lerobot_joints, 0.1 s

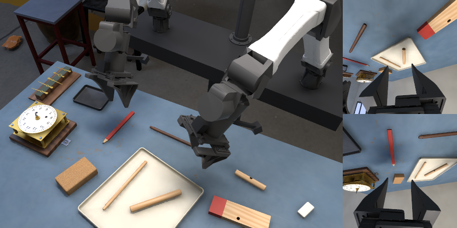R joints 19 23 93 28 94 24, 514 -143 124, 57 11 -81, 7 98 18, 60. L joints 14 35 74 39 77 -18, 556 151 126, 46 -34 -82, 58 81 -1, 60. Camera 974 328 789, -56 -35 -75, -53 85 0
{"right_j1.pos": 18.5, "right_j2.pos": 23.3, "right_j3.pos": 93.2, "right_j4.pos": 28.0, "right_j5.pos": 94.3, "right_j6.pos": 24.3, "right_grip.pos": 80, "left_j1.pos": 14.1, "left_j2.pos": 35.0, "left_j3.pos": 73.9, "left_j4.pos": 38.6, "left_j5.pos": 77.4, "left_j6.pos": -17.6, "left_grip.pos": 79}

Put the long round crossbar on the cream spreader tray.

{"right_j1.pos": 18.5, "right_j2.pos": 23.3, "right_j3.pos": 93.2, "right_j4.pos": 28.0, "right_j5.pos": 94.3, "right_j6.pos": 24.3, "right_grip.pos": 80, "left_j1.pos": 14.0, "left_j2.pos": 35.0, "left_j3.pos": 74.8, "left_j4.pos": 38.5, "left_j5.pos": 77.4, "left_j6.pos": -17.7, "left_grip.pos": 79}
